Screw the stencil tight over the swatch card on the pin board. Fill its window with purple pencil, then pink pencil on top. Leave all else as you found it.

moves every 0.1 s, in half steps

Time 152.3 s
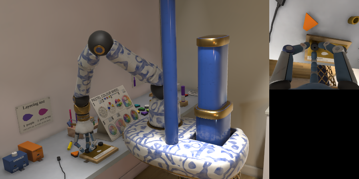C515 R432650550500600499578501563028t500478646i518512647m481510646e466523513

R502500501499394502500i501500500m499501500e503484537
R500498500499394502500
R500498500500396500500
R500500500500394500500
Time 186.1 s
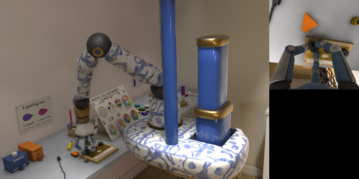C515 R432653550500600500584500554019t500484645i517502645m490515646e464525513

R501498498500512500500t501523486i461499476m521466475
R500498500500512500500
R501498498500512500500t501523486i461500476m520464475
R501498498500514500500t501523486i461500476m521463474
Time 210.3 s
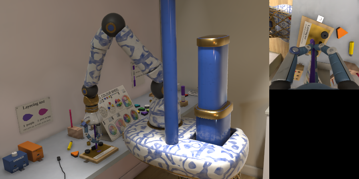C515 R444641554500600500431500573002t500490646i507504646m492504646e478507533

R514504522t498532476m536475460
Rt498532476m536475459
R499504502t498532476
R492504492t498532476
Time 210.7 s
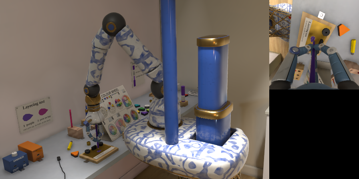C515 R445641555500600500431500573002t500490646i507504646m492504646e478507535

R489504484t498532476i469481469m535475462
R493504482t498532476
R500504485t498532476m535475461
R506504487t497532476
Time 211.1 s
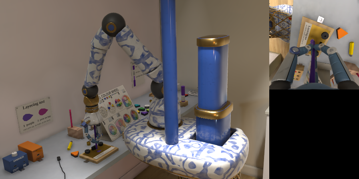C515 R444641552500600500431500573002t500490646i507504646m492504646e478507533

R507504490t497532476m536475461
R510504493t497532476
R512504497t497532476
R513504499t497532475m535475461
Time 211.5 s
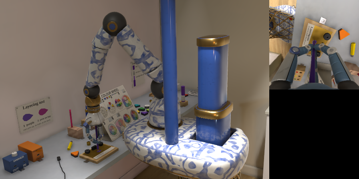C515 R446641551500600500431500573002t500490646i507504646m492504646e479506533

R512504503t497532476
R510504507t497532476
R509504509t497532476m536475461
R509504510t497532476m536475460
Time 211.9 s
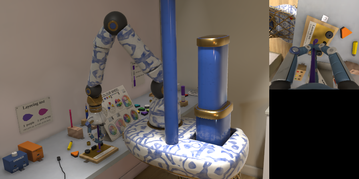C515 R448641553499600500431500573002t500490646i507504646m492504646e480506534

R507504514t497532476
R506504516t497532476
R505504518t497532476
R503504517t497532476
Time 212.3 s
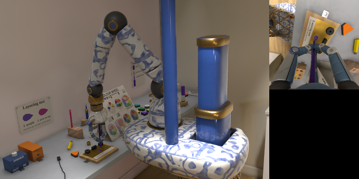C515 R448641556499600500431500573002t500490646i507504646m492504646e480505536

R502504516t497532476m536474459
R500504511t497532476
R497504503t497532476i469481470m536475460
R493504497t497533476m536475459
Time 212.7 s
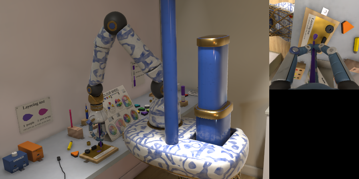C515 R448641557500600499431500573002t500490646i507503646m492504646e480506537

R491504496t497533476m536475460
R486504496t497532476m535475462
R483504495t497532476
R484504491t497532476m536475461
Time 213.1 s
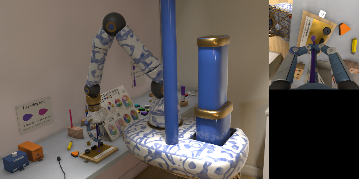C515 R445641556500600500431500573002t500490646i507504646m492504646e478507536

R485504489t497532476
R488504488t497532476m535475462
R492504488t497532475i470481470
R499504488t497532475
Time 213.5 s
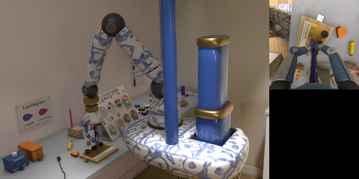C515 R443641554500600500431500573002t500490646i507504646m492504646e478507534

R502502490t497532475
R501496492t497532476
R503486497t497532476m535475461
R511462505t497530478i472482474m534476464
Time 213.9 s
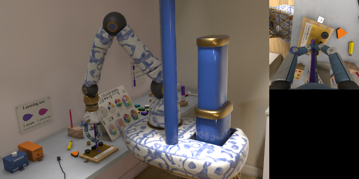C515 R444638553500600500431500573002t500490646i507504646m492504646e479506533

R517446510t497525484i478485482m528478473e550470491
R512464508t497526483i478485481m529477471
R504490502t497530478i474483477m533476465
R499500502t497530478i475484477m532476466
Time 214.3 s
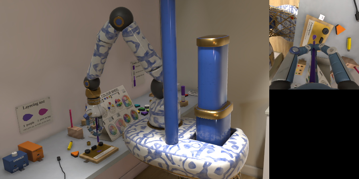C515 R446632554500600500431500573002t500490646i507504646m492504646e487502532

Rt497527482i479486483m528478472
Rt497526482
Rt497527482
R499494502t497527482
R486472516t497527482
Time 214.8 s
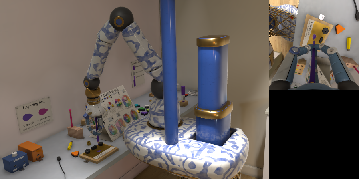C515 R446631554500600500431500573002t500490646i508504646m492504646e487502532

R469454530t497527482
R449466550t497527482
R434488569t497527482
R429500576t497527482
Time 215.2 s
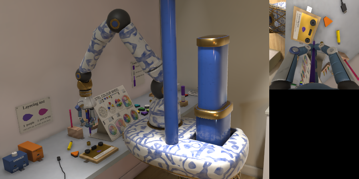C515 R434625567500600500431500573002t500490646i508504646m492504646e484503535

R429500576t497528481i477485481m530477470
R427496575t497531477i474483476m533476465
R429492576t497528481i477485481m530477470
R440488581t497531478i474483477m533476466
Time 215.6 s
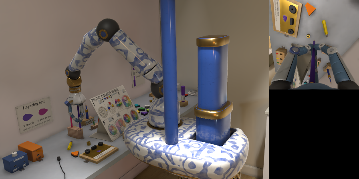C515 R418623584501600500431501573002t500490646i508504646m492504646e471512543

R452484588t497533474i471482472m535475460
R465482594t497535473i469481470m537474458e472536544
R475488592t497533475
R483518569t497532476m536475460
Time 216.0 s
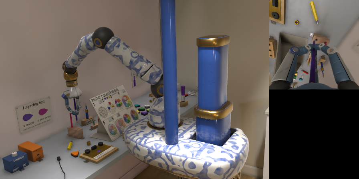C515 R411621604501600500431501573002t500490646i507504646m492504646e465521553

R489550543t497532476m535475461
R496564520t497532476m536475460
R500564504t497532475m536474459
R501556498t497532475
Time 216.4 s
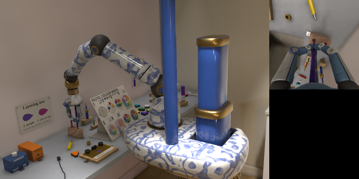C515 R410635608501600500431500573002t500490646i507504646m492504646e460529559

R501548498t497532476m536475460
R502538501t497528481i475484478m531476468
R502528501t497524485i480486484m527478475
R502514501t497524484m528478472
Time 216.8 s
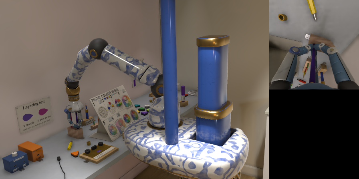C515 R410642608500600500431500573002t500490646i508504646m492504646e457533560

R500504500t497527482i479486483
Rt497527482
Rt497527482
Rt498521487i484489488m523484481
Rt499507497i494496497m508493495
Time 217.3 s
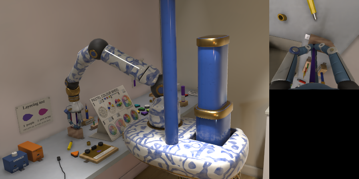C515 R410643608500600500431500573003t500490646i508504646m492504646e457533560

R500498500t500499500i501500500m499500500
R500496500t500499500i501500500m499500500
R500494500t500499499i501501499m499500499
Rt500498499i501501499m498500499
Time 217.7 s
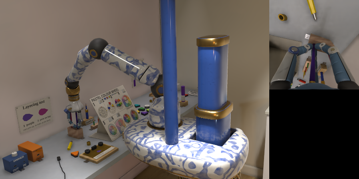C515 R410642608500600500431500573008t500487647i510505646m490505647e457533560

Rt500495499i505503499m495503499
Rt500490500i508505500m491505500
Rt500493500m493505500
hold
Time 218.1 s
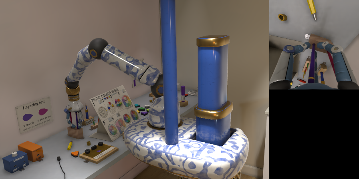C515 R410642608500600500431500573024t500479646i517509646m483510646e457533560

hold
R500472500t500498500i502502500m498501500
R500442500
R503420499
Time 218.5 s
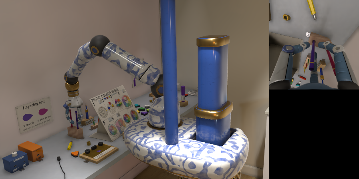C515 R410633608500600500431500573029t500477646i519511646m481511646e459529559

R500408500
R495406502500504500500e518470484
R490416509500510500500
R471448520498520499500
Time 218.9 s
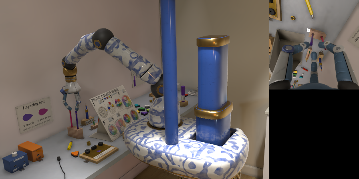C515 R408614609499600500436499577029t500477646i519511646m481511646e464522556

R458480531498530499500
R459500532501534498500
R471504522500540500500
R484502512502564501500
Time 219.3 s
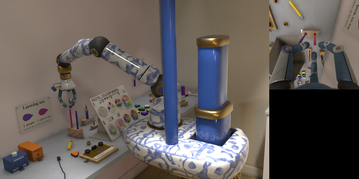C515 R401613615501600500462500593029t500477646i519511646m481511646e459531561

R496502505502584501500
R500500500500558500500
R500500500499520502500
R500500500
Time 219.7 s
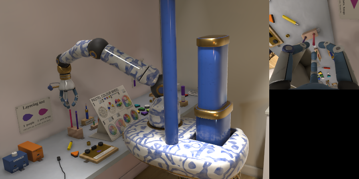C515 R401613615500600500496500600029t500477646i519511646m481511646e457533560

R501498498500500500500
hold
hold
R500538500t500502500i499499500m502499500
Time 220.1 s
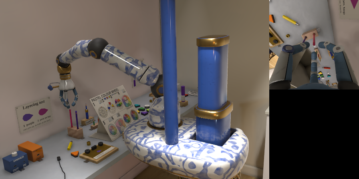C515 R400614615500600500496500600029t500477646i519511646m481511646e457532560

R502578501t500503499i497498499m504498499
R502596501t500513494i484491492m516491492
R503598499t500501500i499500500m501500500
R502584501t500508497i490494495m510494495e479542504
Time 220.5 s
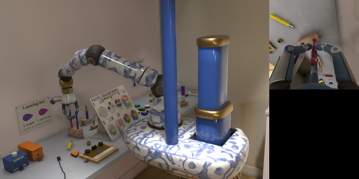C515 R401635615501600500496500600013t500484644i512507643m489507643e454540561

R500564500t500495503i506503504m493504504
R500534500t500502499i497498499m503498499
R502510501t500495503i507504504m493504504
hold
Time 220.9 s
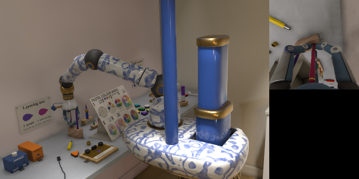C515 R401642615500600500496500600016t500482645i513508645m487507645e451545562

hold
Ri502501501
hold
R500502500
R500506500
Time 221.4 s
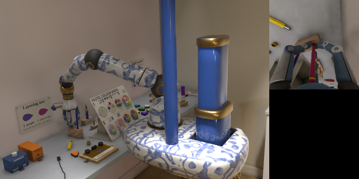C515 R401642615500600500496500600022t500481647i517510647m484509646e452545562

R500510500
R500512500
R500500500
hold
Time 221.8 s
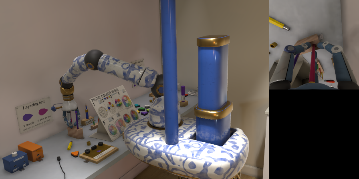C515 R401643615500600500496500600022t500481647i517510647m484509646e451545562

hold
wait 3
Rt500501500
Rt500505500i496498500m504498500
R501502498
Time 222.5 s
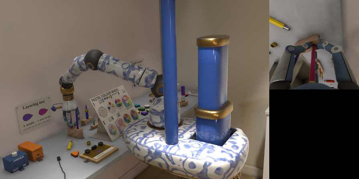C515 R401643615500600500496500600019t500483647i515509647m485509647e451545562

Rt500505500i496498500m504497500
Rt500505500i496497500m504497500
Rt500505500i496497500m504497500
Rt500505500i496497500m505498500
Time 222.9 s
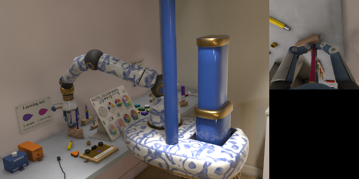C515 R401643615500600500496500600008t500488647i511506647m490506647e451545562

Rt500500499i495498500m505498500
Ri499500500m505498500
Rt500503499i497499499m502499499
Rt500517492i481489487m517490487
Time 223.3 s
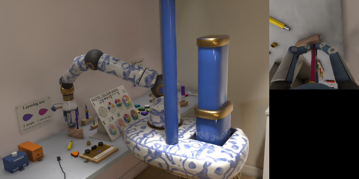C515 R401643615500600500496500600006t500488647i510506648m492505647e451545562

Rt500528483i468481472m530482472
Rt500534475i462477460m537479461
Rt500530478i465479466m533481467
Rt500525484i471482475m527484476
R499500502t500524485i472482476m526484477
hold
Rt500525483i470481473m528483475
Rt500528480i467479469m531482470
Rt500532476i464477462m535480464
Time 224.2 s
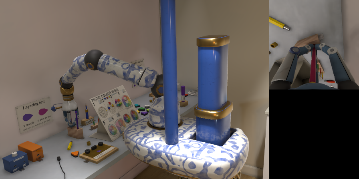C515 R401643615500600500496500600002t500491646i508505646m493504646e451545562

R500476500m535480463
R500436500
R495408498
R488398492
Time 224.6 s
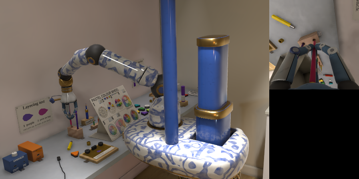C515 R400628615500600500496500600001t500491646i508505646m494504646e454539561

R465418476
R433452455
R444484438
R491502426
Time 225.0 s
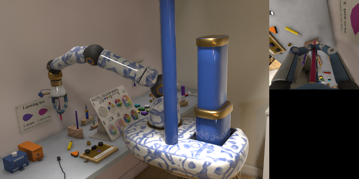C515 R390620604500600500496500600001t500491646i508505646m494504646e453539557

R538504425t500529479i466477466m532481468
R570508431t500525483i471480473m528483475e533430430
R586512435t500528481i468478469m531482471
R590512435t500531478i465477464m534480466
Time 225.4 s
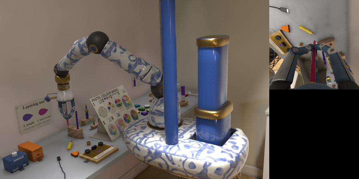C515 R405622588499600500496500600002t500491646i509505646m494504646e460524542

R588510434t500532476i464476461m535479463
R589506432
R587504432
R587504432m535480464
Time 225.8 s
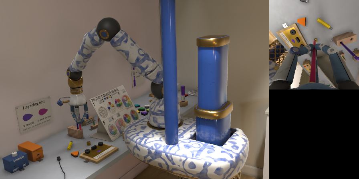C515 R425624573499600500496500600001t500491646i508505646m494504646e473511533

R587506432
R587506432
R580516437
R567534447
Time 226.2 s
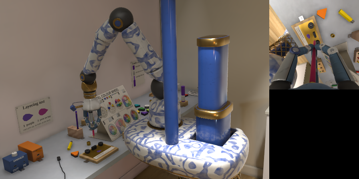C515 R443627558499600500495500600001t500491646i508505646m494504646e486502529

R545550463
R520556485501500498500t500529479i467477466m532481469
R505542498t500532476i464475461m535479464e464520497
Re482510496
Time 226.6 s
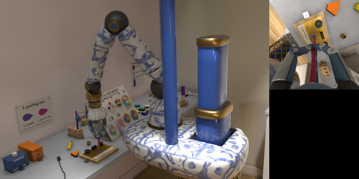C515 R447637555500600501496499600001t500491646i509505646m494504646e482505528

Rt500529479i466477465m532481468
R500500500t500524484i472479474m527484477
Rt500524485i473480475m526484478
hold
hold
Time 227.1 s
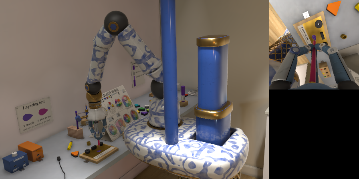C515 R447637555500600500495500600002t500490647i509505646m494504646e481505528

hold
R501504498
R502508496
R500508496
R500508496
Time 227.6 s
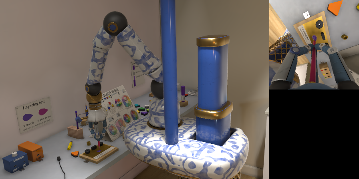C515 R447638554500600500496500600002t500490647i509505646m494504646e480506528

R502508496
R502508496
R501510498
R500510500
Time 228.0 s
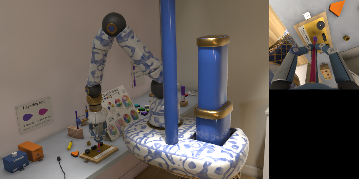C515 R447640553500600500496500600002t500490647i509505646m494504646e479507528

R500510500
R500500500t501526483i471479473m527484476
Rt501527481i470478470m529483473
Rt501527481
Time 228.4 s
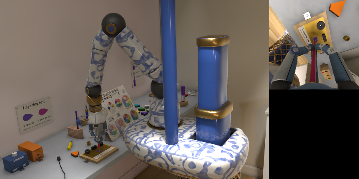C515 R447641553500600500495500600002t500490647i509505646m494504646e479507528

Rt501527481m529483474
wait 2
R499502493t501524485i473479475m525485479
R499502487
R505502498t501526483i471478472m527483476
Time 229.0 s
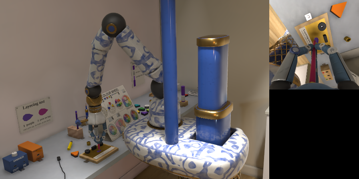C515 R447641552500600501495499600002t500490647i509505646m494504646e479507527

R510502511t501529480i468477468m530482472
R510502513t501532477i465476463m533480467
Rt501533475i464476460m534480465
R494502493t501533475
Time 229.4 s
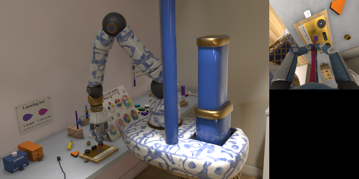C515 R449641553500600500495500600001t500491646i509504646m494504646e479507529

R486502483t501532475
R488502484
R495502496
R508502512
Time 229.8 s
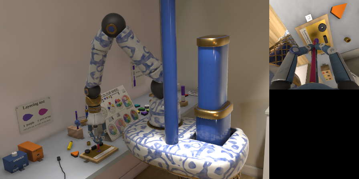C515 R447641551500600500495500600001t500491646i509505646m494504646e479507526

R517502525
R514502522
R505502509
R490502487
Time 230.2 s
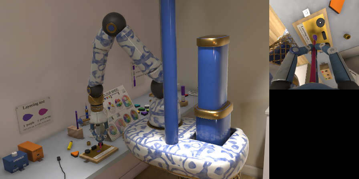C515 R449641554500600500496500600001t500491646i509505646m494504646e479507530

R480502471
R484502477t501532476i464475460m533479466
R493502495
R510502517
